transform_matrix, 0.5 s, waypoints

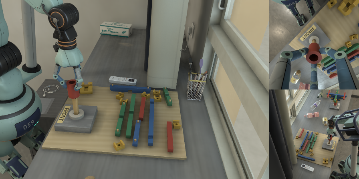R 289 22 990, 0 0 -100, 80 60 0, 36, tips 0 -26 147, 22 12 146, -23 13 146. Base. Camera 801 -591 1466, -33 77 -54, 91 41 3
matrix: -0.604 0.797 -0.002 0.289 0.797 0.604 0.001 0.022 0.001 -0.001 -1.000 0.990; gripper: 0.036; thumb: 0.000 -0.026 0.147; index: 0.022 0.012 0.146; middle: -0.023 0.013 0.146
base: 0.000 0.000 0.000

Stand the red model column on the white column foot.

matrix: -0.604 0.797 -0.010 0.291 0.797 0.604 -0.005 0.022 0.002 -0.011 -1.000 0.963; gripper: 0.020; thumb: 0.000 -0.018 0.144; index: 0.015 0.007 0.143; middle: -0.015 0.007 0.143
